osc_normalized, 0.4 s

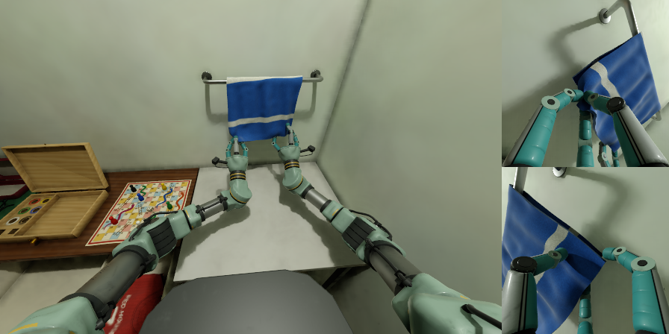R 766 -220 433, 88 0 47, 47 0 -88, 62, tips 0 -39 147, 34 19 147, -34 20 146. L 719 1 431, 90 0 44, -44 0 90, 2, tips 0 5 147, 8 -7 147, -10 -6 147. Base. Head -5 40. Camera 112 -8 795, 76 -7 -65, -9 -100 0

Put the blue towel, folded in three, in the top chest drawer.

[-0.009, -0.004, -0.003, 0.000, 0.000, 0.000, 0.33, 0.000, 0.044, 0.000, -0.040, -0.019, 0.000, 0.030, -0.016, 0.001, 0.000, 0.000, 0.000, 0.000, 0.000, 0.000, 0.32, 0.000, 0.000, 0.000, 0.000, 0.000, 0.000, 0.000, 0.000, 0.000, 0.000, 0.000, 0.000, 0.000, 0.000]
